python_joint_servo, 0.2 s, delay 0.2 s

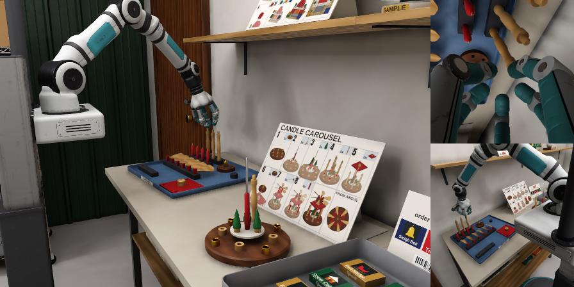R joints -28 44 86 -22 36 76, 685 268 203, 34 -7 -94, 79 -51 33, 30, tips 0 -23 146, 22 -7 147, 14 19 146, -14 19 146, -22 -7 146. Torso joints 816. Base. Camera -14 -1367 506, 39 89 -22, 91 -41 -2
arm.servo_j([-0.487, 0.768, 1.501, -0.391, 0.629, 1.331])
arm.gripper.move(0.030)
arm.move_thumb(0.000, -0.023, 0.146)
arm.move_index(0.022, -0.007, 0.147)
arm.move_middle(0.014, 0.019, 0.146)
arm.move_ring(-0.014, 0.019, 0.146)
arm.move_little(-0.022, -0.007, 0.146)
torso.move(0.816)
base.move(0.000, 0.000, 0.000)

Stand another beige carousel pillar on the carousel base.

arm.servo_j([-0.542, 0.997, 1.078, -0.173, 0.910, 0.850])
arm.gripper.move(0.031)
arm.move_middle(0.014, 0.019, 0.147)
arm.move_little(-0.022, -0.008, 0.146)
